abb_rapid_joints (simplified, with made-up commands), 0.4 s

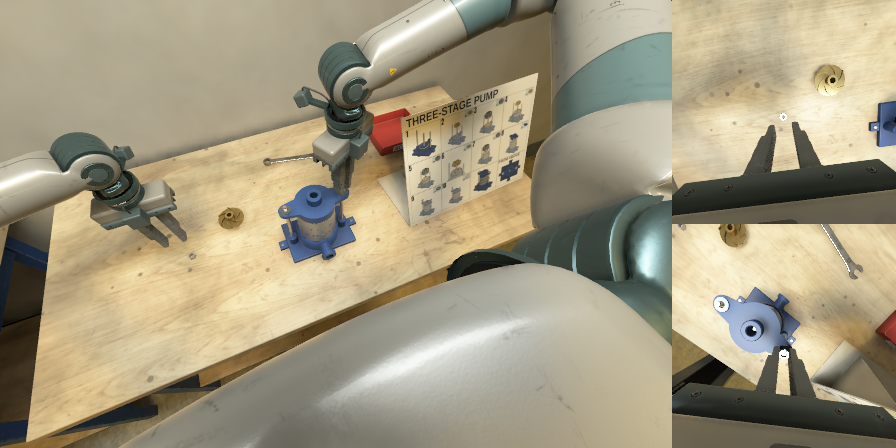R joints 105 48 -118 131 -94 71 -123, 457 -229 187, 0 0 -100, 42 -91 0, 16. L joints 78 38 -94 108 78 -82 66, 559 169 108, 0 0 -100, -10 -100 0, 30. Torso joints 840. Base. Head -28 60. Camera 115 -32 689, 44 -24 -86, -47 -88 0
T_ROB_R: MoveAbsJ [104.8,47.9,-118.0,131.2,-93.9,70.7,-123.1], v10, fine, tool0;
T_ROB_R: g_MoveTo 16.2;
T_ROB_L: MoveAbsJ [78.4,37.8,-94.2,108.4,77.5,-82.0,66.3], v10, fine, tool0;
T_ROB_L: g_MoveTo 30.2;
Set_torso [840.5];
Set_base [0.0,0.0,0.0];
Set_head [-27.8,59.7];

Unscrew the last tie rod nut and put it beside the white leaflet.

T_ROB_R: MoveAbsJ [108.1,52.0,-116.9,132.7,-90.4,73.2,-124.4], v80, fine, tool0;
T_ROB_R: g_MoveTo 0.2;
T_ROB_L: MoveAbsJ [79.8,33.0,-93.0,110.4,78.9,-84.9,72.5], v100, fine, tool0;
T_ROB_L: g_MoveTo 50.2;
Set_head [-27.7,59.6];
